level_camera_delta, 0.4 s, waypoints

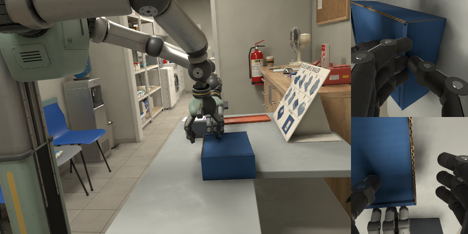R 71 302 994, 0 98 18, -99 -2 13, 68, tips 0 -45 145, 23 41 146, 0 41 147, -23 40 146. L 119 311 1075, -10 64 -76, 9 77 63, 0, tips 0 6 144, 23 -7 148, 0 -8 147, -23 -6 148. Base. Camera 393, -2 22 97, 99 10 0

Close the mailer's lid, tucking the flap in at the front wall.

R500491500500500501491t500506500i500495500m500495500r500495500 L499496502501500500500t500503500i500500499m500499499r500500499 B500500500
